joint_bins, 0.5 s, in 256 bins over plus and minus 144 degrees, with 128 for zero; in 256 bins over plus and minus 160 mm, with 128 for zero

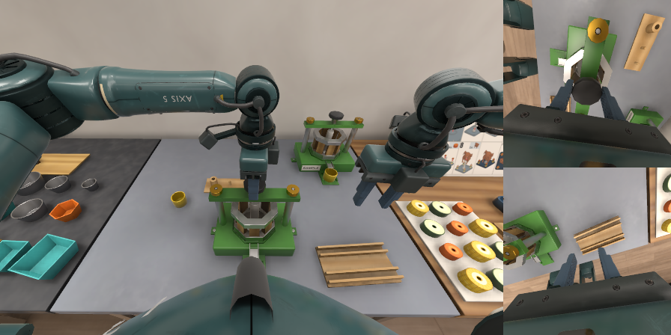R joints 134 63 -125 130 -72 82 67, 336 -246 228, 0 1 -100, -12 -99 -1, 41. L joints 101 15 -92 102 -79 89 -7, 387 -6 219, 0 0 -100, 100 -7 0, 51. Torso joints 445. Base. Head 0 43. Camera 112 0 528, 73 0 -68, 0 -100 0

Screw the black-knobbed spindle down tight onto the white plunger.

128 128 128 128 128 128 128 95 127 128 129 128 127 129 100 95 128 128 128 128 128 128
